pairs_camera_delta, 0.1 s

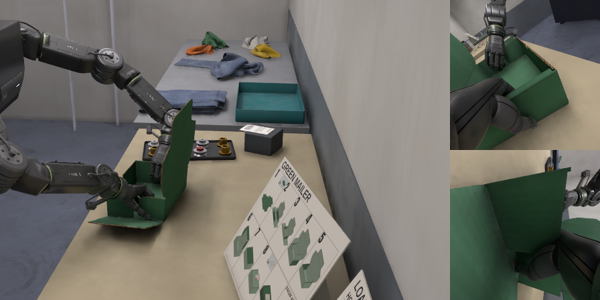R -220 185 1667, 63 76 17, 18 -35 92, 0, tips 13 32 105, 18 43 105, 3 42 103, -10 42 101, -23 41 91. L -230 95 1893, -20 92 33, 13 -31 94, 5, tips 11 -25 106, 16 -42 100, 3 -43 98, -8 -43 99, -20 -43 92. Base. Camera 787, 2 -93 -36

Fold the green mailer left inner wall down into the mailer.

R: position x=+2 y=+4 z=+1 rotation rx=+0.5 ry=-0.6 rz=-1.2 thumb thumb_x=+0 thumb_y=-1 thumb_z=+0 index index_x=+0 index_y=+1 index_z=+0 middle middle_x=+0 middle_y=+1 middle_z=+0 ring ring_x=+0 ring_y=+1 ring_z=+0 little little_x=+0 little_y=+1 little_z=+0 | L: position x=-2 y=-8 z=-3 rotation rx=-0.2 ry=-1.1 rz=+1.0 grip=-1 thumb thumb_x=+0 thumb_y=+1 thumb_z=+0 index index_x=+0 index_y=-1 index_z=+0 middle middle_x=+0 middle_y=-1 middle_z=+0 ring ring_x=+0 ring_y=-1 ring_z=+0 little little_x=+0 little_y=-1 little_z=+0 | base forward=+0 left=+0 turn_left=+0.0
